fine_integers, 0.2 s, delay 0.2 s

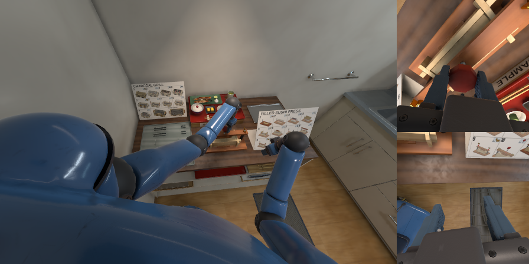R 548 -179 1104, 36 3 -93, 62 -76 21, 64. L 664 83 1009, 1 0 -100, 45 89 0, 42. Base. Head 24 54. Camera 97 30 1716, 54 24 -81, 41 -91 0
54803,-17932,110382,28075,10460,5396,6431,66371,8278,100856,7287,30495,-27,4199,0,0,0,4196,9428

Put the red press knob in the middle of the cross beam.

54827,-17935,110369,28076,10459,5395,6431,66402,8270,99798,7286,30489,-23,3201,12,-3,-1,4191,9426
